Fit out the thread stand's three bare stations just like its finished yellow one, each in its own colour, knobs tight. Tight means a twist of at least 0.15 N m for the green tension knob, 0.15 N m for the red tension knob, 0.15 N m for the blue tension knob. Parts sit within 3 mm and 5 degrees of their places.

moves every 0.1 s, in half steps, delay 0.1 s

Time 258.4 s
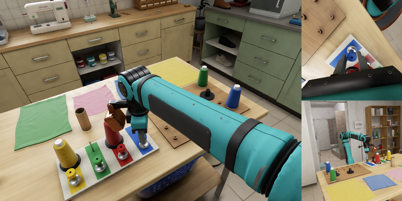C539 R486630359500600500507500400033

R501498498500370500500
R501498498500370500500
R500498500500370500500
R501498499500372500500
R502498499499372498500
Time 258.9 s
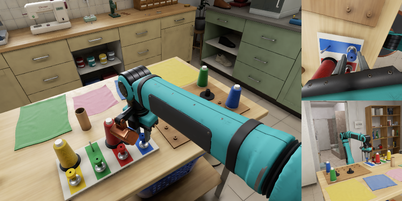C539 R486630359500600500586500449033

R502498499499372498500
R502498500500378500500
R500498498500412500500
R500498498
hold
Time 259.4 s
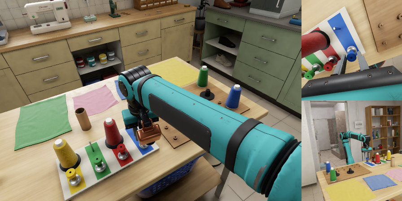C539 R486630359500600500596500529033

hold
R503498499500500500500
hold
hold
R501498498500500500487
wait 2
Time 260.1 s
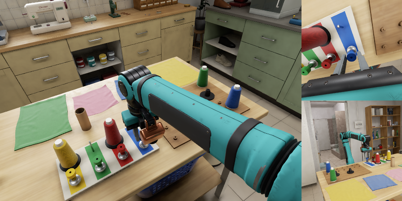C539 R486630359500600500591500541026

hold
R503498499500516500492
R503498499500542500500
R503498499500574500500
R503498499500604500500
R502498498500622500500
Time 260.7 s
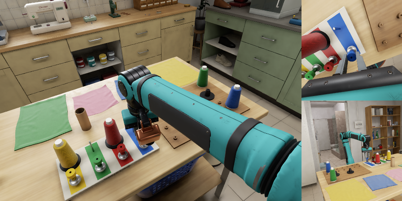C539 R486630359500600500598500522026

R502498498500632500500
R502498498500634500500
R502498499500634500500
R502498499500634500500
R501498499500636500500
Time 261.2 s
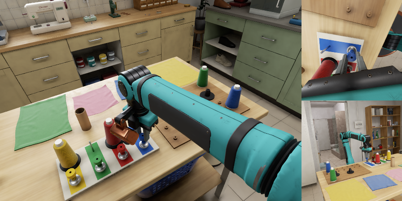C539 R486630359500600500575500433025

R501500498500636500500
R501500498502636501500
R500500498502634500500
R502498500502634500500
R502498500500634500500
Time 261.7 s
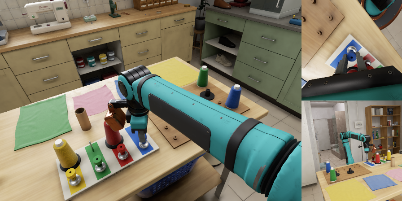C539 R486630359500600500484500401025

R502498499500636500500
R502498499500636500500
R501498499500636500500
R501498498500634500500
R502498501501634498500
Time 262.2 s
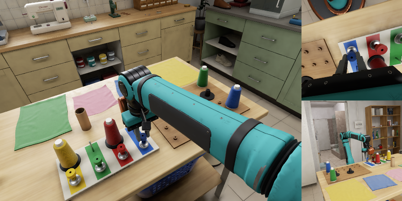C539 R486630359500600500408500460025

R502498500500636498500
R502498500500636500500
R502498500500636500500
R502498499500634500500
R502498499499634498500
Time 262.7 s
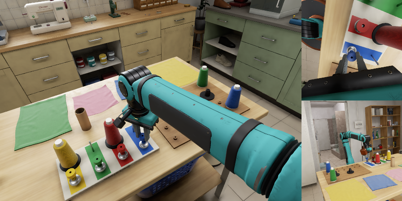C539 R486630359499600500417500556025

R503498500499636499500
R503498499500636500500
R503500499500636500500
R502500498500634500500
R502498500500634500500
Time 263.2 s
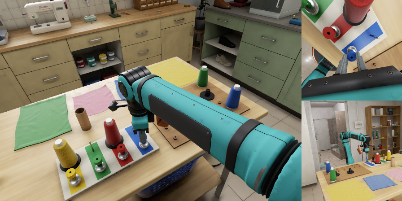C539 R486630359500600500503500600025

R502498500498612500500
R502498499498570501500
hold
R502498499500508500500
hold
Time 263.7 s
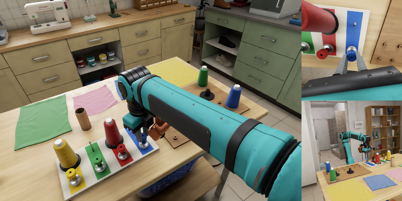C539 R486630359500600500566500575025

hold
R501498499500488500510
R501498499500472500508
R502498499500438500500
R502498499500406500500
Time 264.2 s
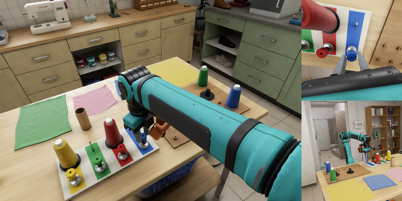C539 R486630359500600500559500581033

R502498499500382500500
R502498499500374500500
R501498498500372500500
R502498498500370500500
R502498498500370500500
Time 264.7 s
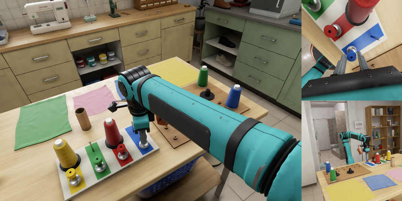C539 R486630359500600500477500597033

R503498499502370501500
R501498498502370501500
R501498498502370501500
R502500499500372500500
R502500499500372500500
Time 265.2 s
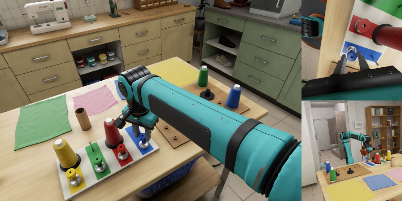C539 R486630359500600500407500536033

R501498498500372500500
R502498498500370500500
R502498498500370500500
R502498499500370500500
R501498498500370500500
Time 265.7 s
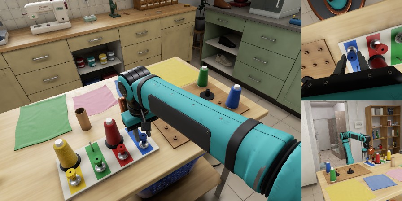C539 R486630359500600500417501445033

R501498498499370502500
R502498499498372501500
R502498499500372500500
R502498499500372500500
R500498500500370500500
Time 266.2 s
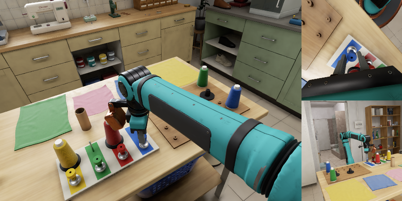C539 R486630359500600500497500400033

R500498500500370500500
R501498498500370500500
R501498498500370500500
R501498498500370500500
R501498499500372500500
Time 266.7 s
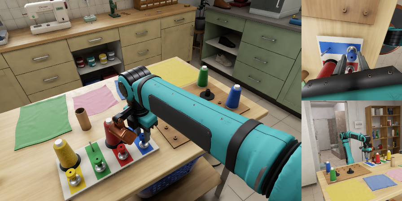C539 R486630359500600500581500441033

R502498499499372498500
R502498499499370498500
R502498500500378500500
R502498498500412500500
hold
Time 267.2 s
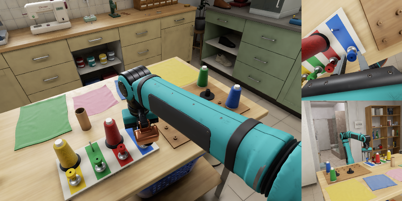C539 R486630359500600500596500529033

hold
hold
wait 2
R501498498500500500487
hold
hold
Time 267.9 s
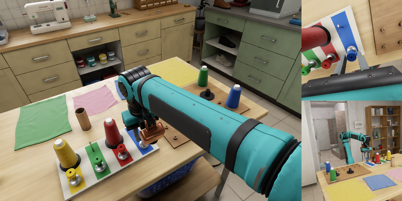C539 R486630359500600500591500541030

hold
R503498499500516500500
R503498499500542500500
R503498499500574500490
R503498499500604500500
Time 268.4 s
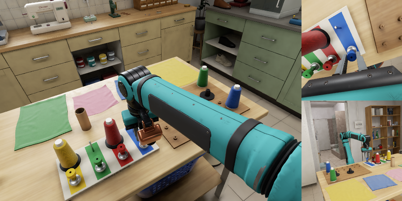C539 R486630359500600500596500528027

R502498500500622500500
R502498500500632500500
R502498500500634500500
R502498499500636500500
R502498499500636500500
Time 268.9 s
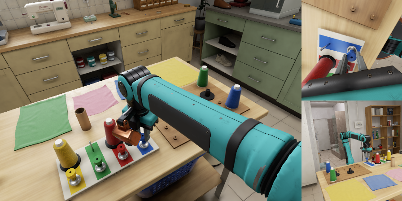C539 R486630359500600500581500442027

R501498499500636500500
R503498500500636500500
R503498499500636500500
R502498499500636500500
R502498498500634500500
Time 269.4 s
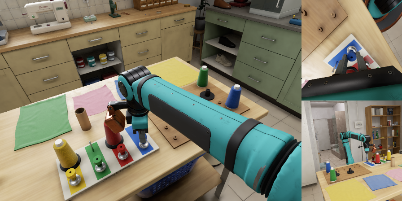C539 R486630359500600500494500400027

R502498500500634500500
R502498499500634500500
R502498499500636500500
R501498499500636500500
R501498498500636500500
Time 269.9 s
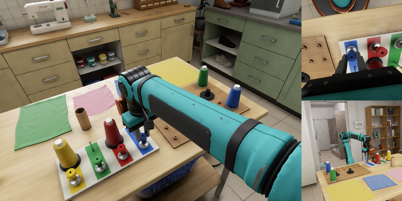C539 R486630359500600500413500451027

R503498499500636500500
R502498498500634500500
R502498498500634500500
R502498498500634500500
R502498499500636500500
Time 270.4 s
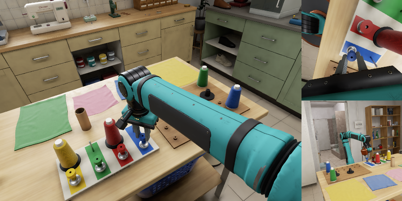C539 R486630359500600500408500538027

R502498499500636500500
R501498499500636500500
R501498498500634500500
R501498498500634500500
R500498498500636500500
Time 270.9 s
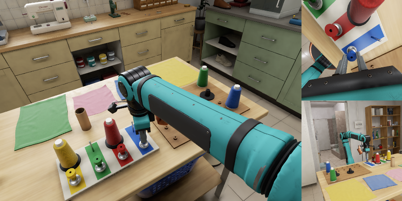C539 R486630359500600500492500600027

R502498498500636500500
R502498500500612500500
R502498499500568500500
hold
hold
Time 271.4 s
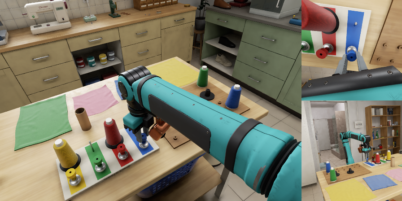C539 R486630359500600500565500576027

R502498499500502500500
hold
hold
R501498499500490500510
R501498499500472500506
R502498499500436500500
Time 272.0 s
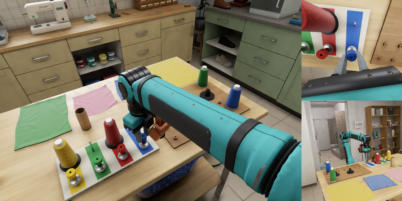C539 R486630359500600500564500577037

R502498499500404500500
R502498499500380500500
R502498499500372500500
R502498500500368500500
R500498498500368500500
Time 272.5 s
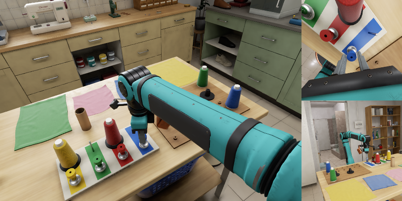C539 R486630359500600500494500600033

R500498498502368500500
R501498498502368501500
R501498498502368501500
R501498499500368500500
R502500499500368500500
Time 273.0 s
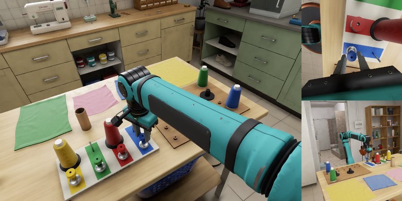C539 R486630359500600500414500551033

R502498499500368500500
R502498500500368500500
R502498498500368500500
R502498498500368500500
R501498498499368502500
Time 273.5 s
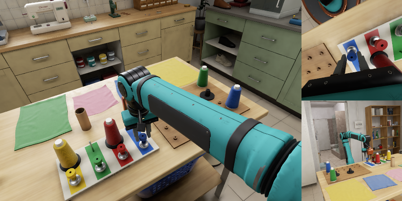C539 R486630359501600500410501457033

R501498498499368502500
R501498499500376500500
R502498499500412500500
R502498499500454500500
hold
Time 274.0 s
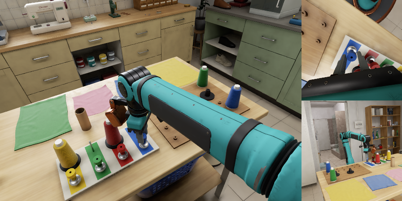C539 R486630359500600500473500404033

hold
hold
R501498498500500500500
R501498498500500500487
hold
hold
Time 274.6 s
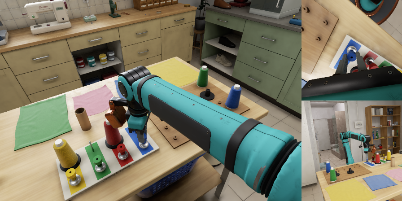C539 R486630359500600500476500403025

hold
R502498500500512500492
R502498500500530500500
R502498499500562500500
R502498499500596500500
R502498499500620500500
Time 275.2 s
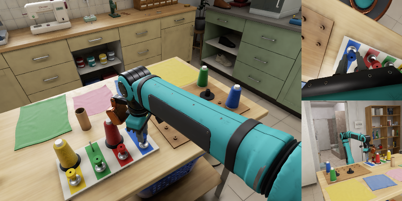C539 R486630359500600500455500411025

R502498499500632500500
R501498499500638500500
R501498498500638500500
R501498498500638500500
R502498498500638500500
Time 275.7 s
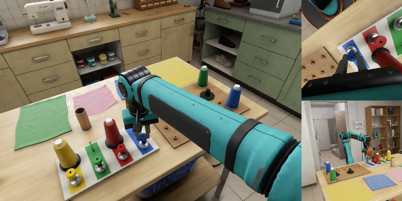C539 R486630359500600500401500488025

R502498498500632500500
R502498500500618500500
R502498499500598500500
R502498499500578500500
R502498499500560500500
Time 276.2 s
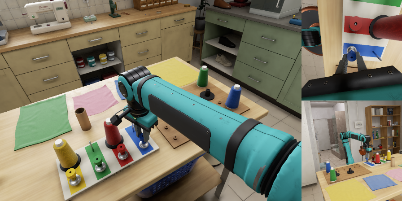C539 R486630359500600500427500568025

R501498499500544500500
R501498498500530500500
hold
hold
hold
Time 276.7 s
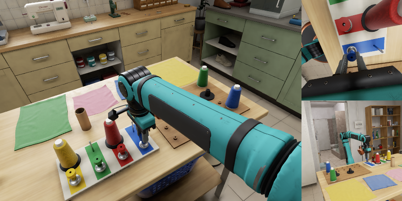C539 R486630359500600500446500584025

hold
R501498498500502500516
hold
hold
hold
R503490499
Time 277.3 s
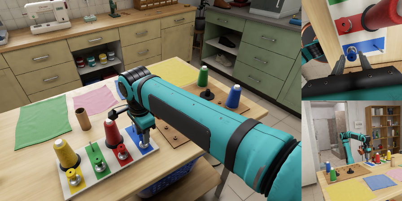C539 R486630359500600500447500585041

R503476502
R516462519500494500500
R538452549500482500500
R564454583500468500500
R584464612500458500500
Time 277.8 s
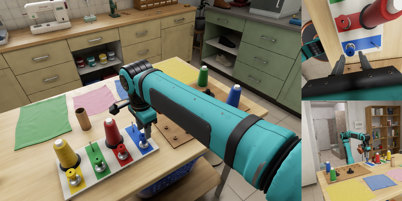C539 R489625362500600500444500583041

R597480630501452498500
R604492639501448498500
R608502641501446499500
R609510641502446499500
R605516636502448499500
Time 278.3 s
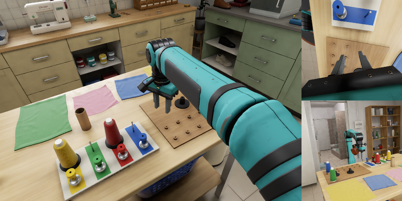C539 R508621389500600499419500559041

R599520629502450499500
R587524612502458499500
R569524590504466498500
R549522561504476499500
R530520537502484499500
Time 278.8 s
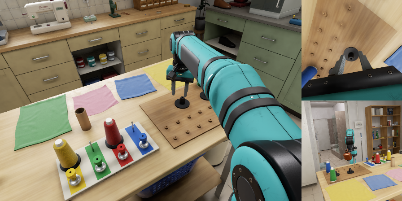C539 R527625415499600499404500529041

R515518519
R506518507
R502516501
R500512498
R500506498
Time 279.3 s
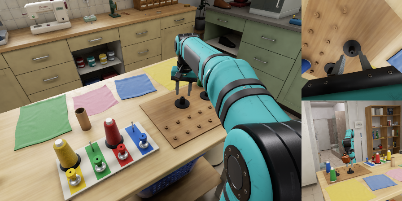C539 R531629420499600500402500522041

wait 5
R499496496
hold
hold
R499508496
R499520496
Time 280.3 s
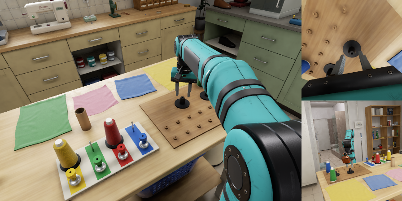C539 R531630420500600500403500522041

R497534497
R498544498
R498542498
R500532498
hold
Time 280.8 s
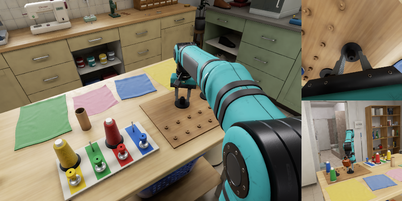C539 R531639420500600500403500522041

hold
hold
hold
R501498496502500500478
hold
hold
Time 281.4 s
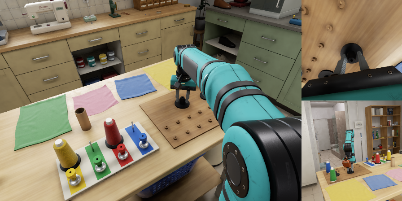C539 R531640420500600500403500522025

R500498498
R498490498
R497474497
R480452484500500500490
R455430465
R424418444
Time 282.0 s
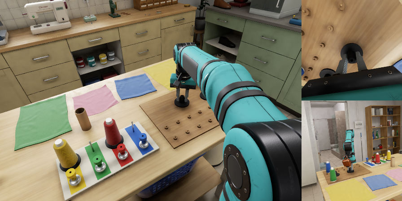C539 R530637419500600500403500522026

R399414427
R384418416
R375424410
R370428407
R370434405
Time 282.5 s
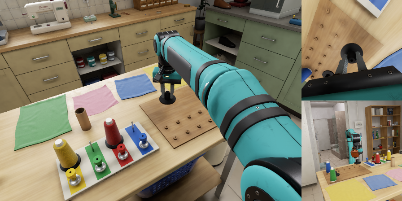C539 R510620405501600501403500522025

R367440403
R367446403
R365452402
R363458402
R362466400
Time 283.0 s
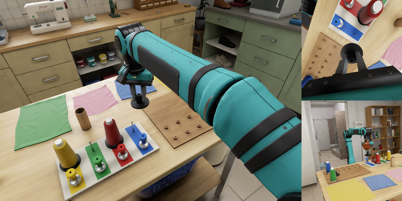C539 R481608385501600501403500522025

R362474400
R370488406
R382500416
R402514428
R421524442
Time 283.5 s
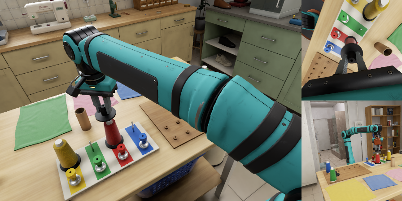C539 R453603365501600501402500522025

R440534454
R456540467
R470542478498500500500
R481544488
R490546492
